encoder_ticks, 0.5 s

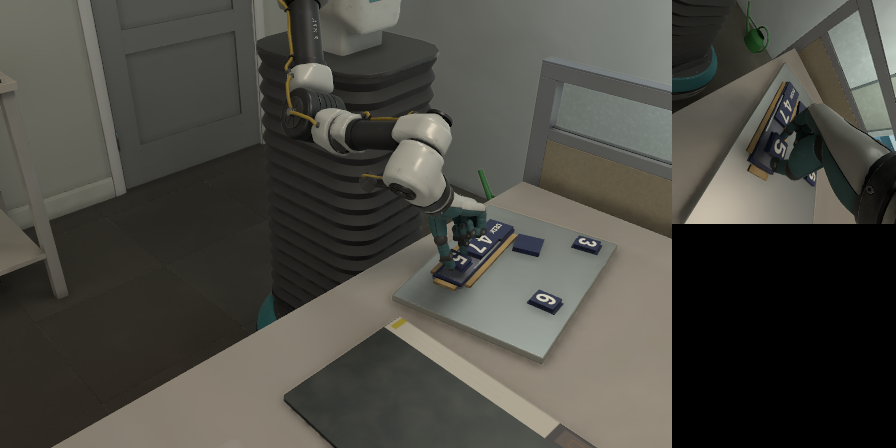R joints 32 26 76 65 -99 -99, 523 -309 804, 27 5 -96, -12 99 2, 20, tips 15 20 125, 16 67 126, 6 44 67, -10 41 59, -22 41 54. Torso joints 327. Base. Camera 1008 -1117 1419, -59 62 -52, 72 69 0
2415,2345,2917,2784,924,921,20,15,20,125,16,67,126,6,44,67,-10,41,59,-22,41,54,327,0,0,2048

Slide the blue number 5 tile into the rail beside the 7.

2416,2341,2903,2780,927,909,6,15,26,124,16,61,124,6,44,68,-10,42,60,-21,40,54,327,0,0,2048
